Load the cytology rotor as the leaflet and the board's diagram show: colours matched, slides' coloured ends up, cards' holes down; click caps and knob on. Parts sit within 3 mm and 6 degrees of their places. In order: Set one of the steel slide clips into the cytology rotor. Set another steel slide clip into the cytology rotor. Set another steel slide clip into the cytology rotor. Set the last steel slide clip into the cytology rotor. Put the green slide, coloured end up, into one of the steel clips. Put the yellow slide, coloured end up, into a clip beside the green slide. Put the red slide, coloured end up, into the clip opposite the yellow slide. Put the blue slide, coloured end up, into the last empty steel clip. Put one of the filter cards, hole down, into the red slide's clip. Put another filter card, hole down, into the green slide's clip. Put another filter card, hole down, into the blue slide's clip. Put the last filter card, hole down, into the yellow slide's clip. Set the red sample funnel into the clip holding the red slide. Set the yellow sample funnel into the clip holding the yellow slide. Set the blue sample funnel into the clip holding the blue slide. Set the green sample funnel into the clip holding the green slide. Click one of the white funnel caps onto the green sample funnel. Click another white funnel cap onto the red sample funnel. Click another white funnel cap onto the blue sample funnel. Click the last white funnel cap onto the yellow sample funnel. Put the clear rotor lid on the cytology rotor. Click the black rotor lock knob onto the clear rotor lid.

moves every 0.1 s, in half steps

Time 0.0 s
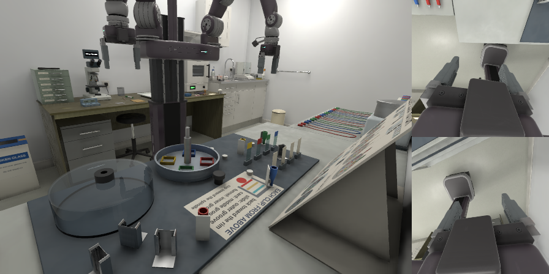C521 R426505438500600499418500442094e427385469 L578507512501600499419500442094e549391535

R499498502 L499498502
B501498501
B504491502
B509482505
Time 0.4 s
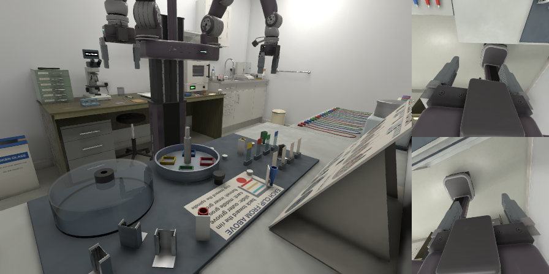C521 R426505436500600499419499442094e427385467 L578507511500600499419500441094e548391534

B514473508
B519465510
B523457512
R498502496 B526451513
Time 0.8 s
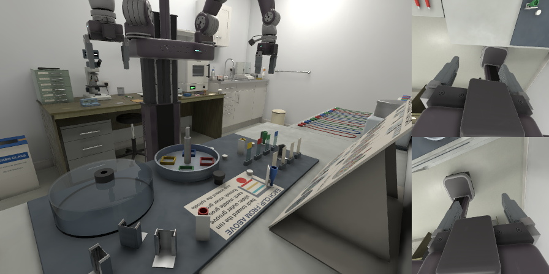C521 R421505418500600499421500439094e422385452 L570507498501600499421500439094e541391522

B528446515
B530443516
B532440517
B533438518
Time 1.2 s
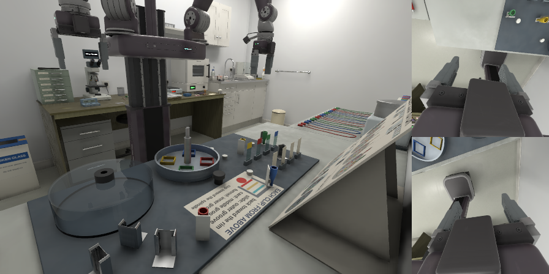C521 R415505392500600499424500436094e415385426 L561507478501600499424500435094e531391502

B533438518
B532440517
B530443516
B528446515
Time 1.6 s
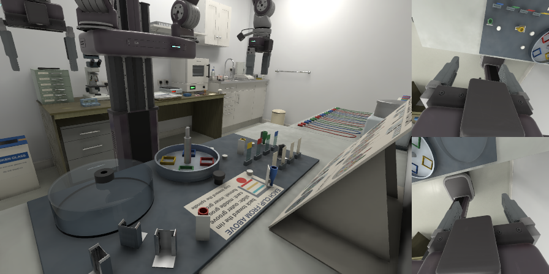C521 R411506363500600500427500432094e409385398 L552507457501600500427500431094e521391479

B526451514
B523457512
B518465510
B514473508
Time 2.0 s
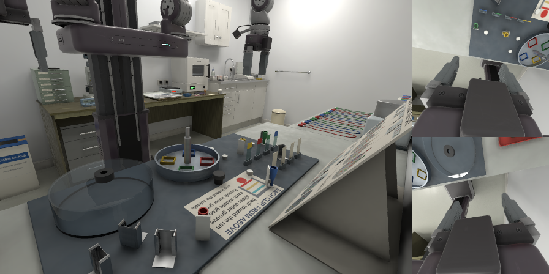C521 R409506344500600500429500429094e405385378 L546507442501600500430501429094e514391463

L501500508 B510481505
B505490503
hold
hold
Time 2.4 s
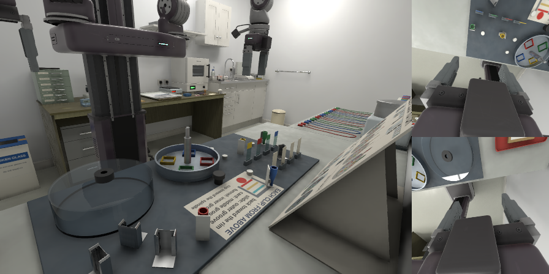C521 R408505341500600500430500429094e405385372 L545507440501600500430500428094e512391459

hold
hold
hold
R498502499 L498500499
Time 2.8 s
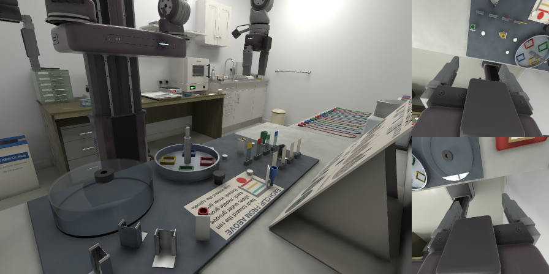C521 R409505341500600500430500429094e405385372 L546507440501600500430500428094e512391458

R499508502e500510500 L499508502e500510500
R498522503e500524500 L498522503e500524500
R499536504e501538498 L498538503e501538498
R499548502e500548493 L498550503e505548496
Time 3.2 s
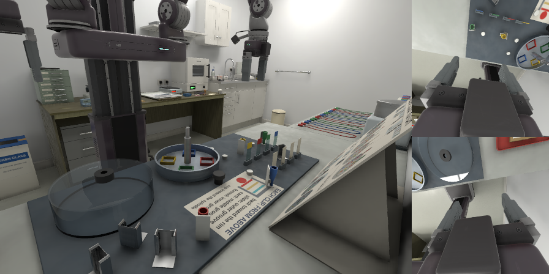C521 R408512341500600500430500429094e405390371 L545513440501600500430500428094e513396458

R499550502e502548494 L499550502e504548498
R499546502e500546497 L500544500e503544500
R499538502e500540503 L499538502e499540502
R498538503e500542500 L499540504e499542502
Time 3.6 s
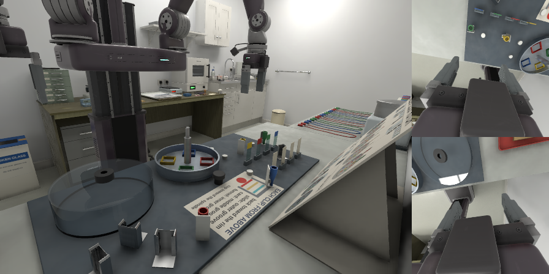C521 R408521341500600499430500429094e405400370 L545523440501600500430500428094e513405458

R498540503e500542500 L499540504e499542502
R499540502e502542501 L499538502e500542500
R500530500e500536507 L499530502e494536501
R499516502e500522510 L499516502e493522503
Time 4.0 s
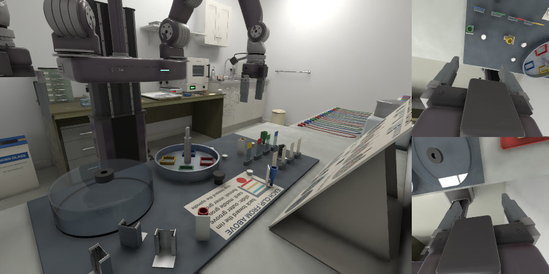C521 R408529341500600500430500429094e405408371 L546530440501600500430500428094e513414458

hold
L499498502
hold
hold
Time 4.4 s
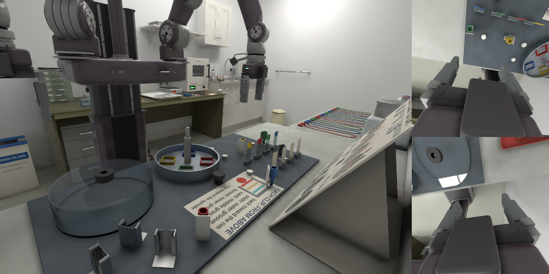C521 R408529341500600499430500429094e405409372 L545530440501600500430500428094e512415458

R523510485500480500460
R547520465500456500460
R566530452500438500471
R578536443500430500500
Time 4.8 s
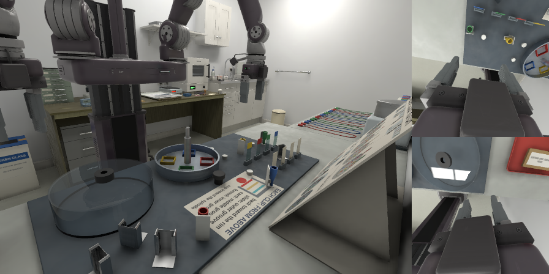C521 R419534333500600500457500410048e410414366 L545530440501600500430500428094e512415458

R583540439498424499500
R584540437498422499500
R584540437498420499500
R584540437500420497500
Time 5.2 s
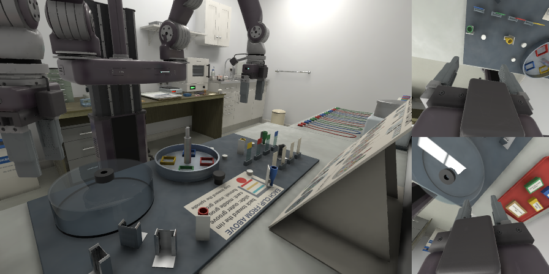C521 R437543320499600500512500401048e422426357 L545531440501600500430500428094e512415458

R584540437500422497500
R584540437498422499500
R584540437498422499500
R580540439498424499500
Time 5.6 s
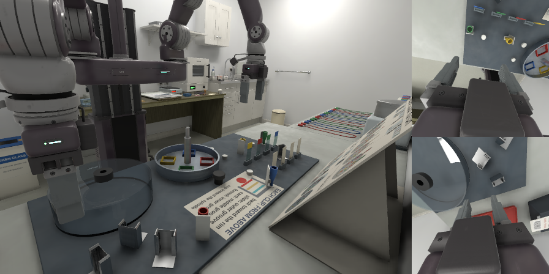C521 R455552307499600501564501423048e432442350 L545531440501600500430500428094e512415459

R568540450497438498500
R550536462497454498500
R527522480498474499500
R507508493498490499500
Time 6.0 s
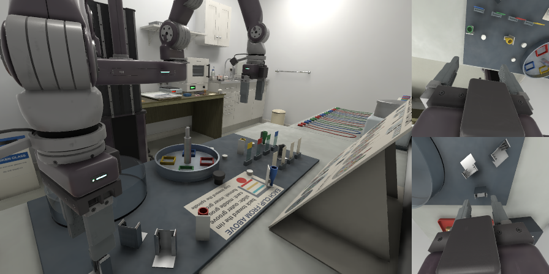C521 R464558300499600500583501444048e438457347 L546531440501600500430500428094e512415459

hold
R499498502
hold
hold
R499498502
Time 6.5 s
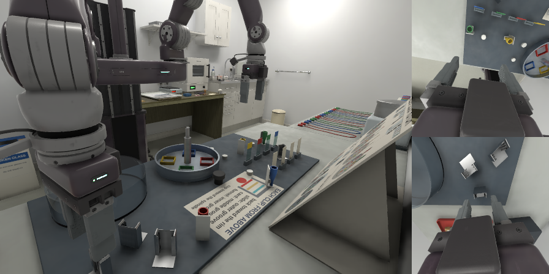C521 R464558300500600499583500444048e438457347 L546531440501600500430500428094e512415459

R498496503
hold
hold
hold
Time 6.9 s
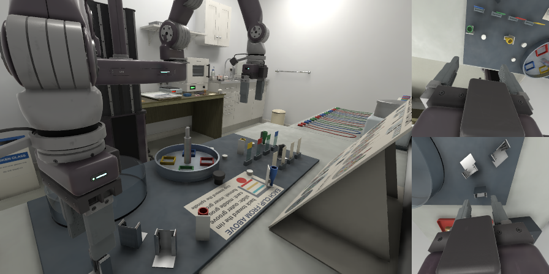C521 R464558300500600499583500444048e438456348 L545531440501600500430500428094e512415459

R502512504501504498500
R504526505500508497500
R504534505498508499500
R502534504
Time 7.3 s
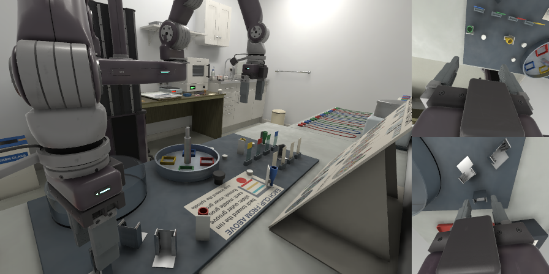C521 R465564301501600499580499440048e438460347 L545531440501600500430500428094e512415459

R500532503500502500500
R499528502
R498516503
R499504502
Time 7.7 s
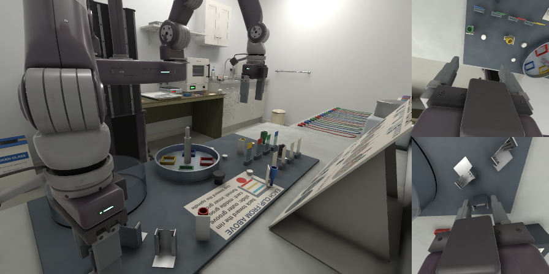C521 R465569301500600500580499440048e438465347 L545531440501600500430500428094e512415459

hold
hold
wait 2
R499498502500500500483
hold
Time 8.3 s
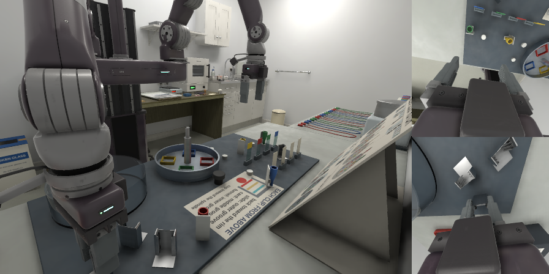C521 R465569301501600500580499440033e438466347 L545531440501600500430500428094e512415459

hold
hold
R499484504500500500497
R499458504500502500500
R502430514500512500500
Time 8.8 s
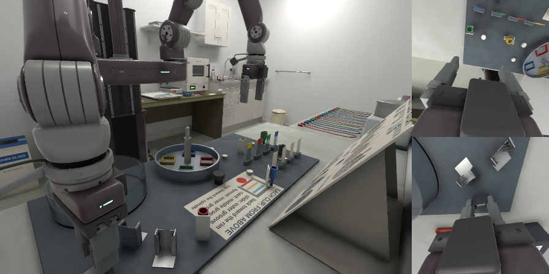C521 R465565301501600499579499439033e438462347 L546531440501600500430500428094e512415459

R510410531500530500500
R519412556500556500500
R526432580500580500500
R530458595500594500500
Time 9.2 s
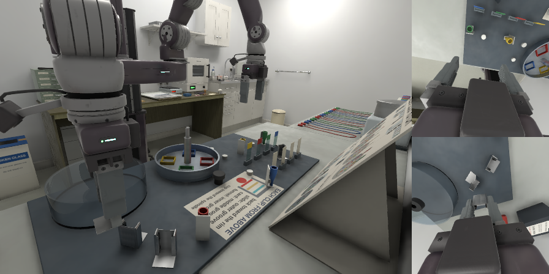C521 R469549311501600498552498414033e440443354 L545531440501600500430500428094e512415459

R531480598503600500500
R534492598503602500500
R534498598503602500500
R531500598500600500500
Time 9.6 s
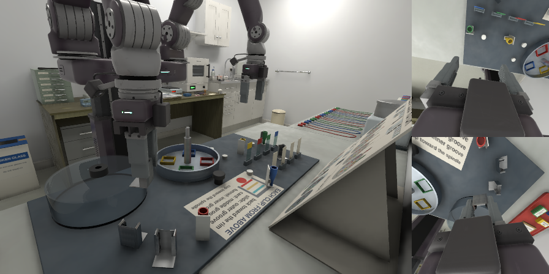C521 R476547332501600499481499402033e446435365 L546531440501600500430500428094e512415458

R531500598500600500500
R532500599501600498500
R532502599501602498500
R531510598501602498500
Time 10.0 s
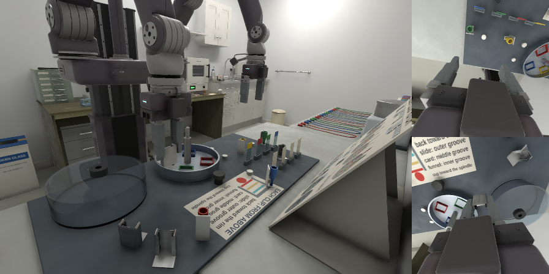C521 R482547352500600498421499439033e452431376 L546531441501600500430500428094e512415458

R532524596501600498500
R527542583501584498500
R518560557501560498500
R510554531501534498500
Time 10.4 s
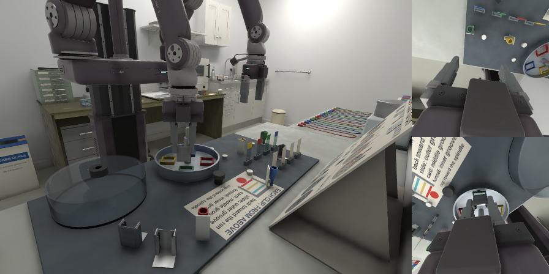C521 R488555369500600498400500495033e459436384 L546531441501600500430500428094e512415458

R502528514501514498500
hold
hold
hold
